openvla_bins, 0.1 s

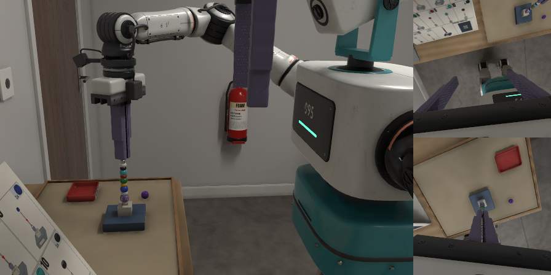R -182 33 816, -2 96 29, 37 -27 89, 4. L 56 -68 507, -2 95 30, -5 -30 95, 128. Base. Camera 453, 2 -96 -29

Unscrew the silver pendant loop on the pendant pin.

128 128 128 130 98 119 45 128 128 128 128 128 128 255 128 128 128
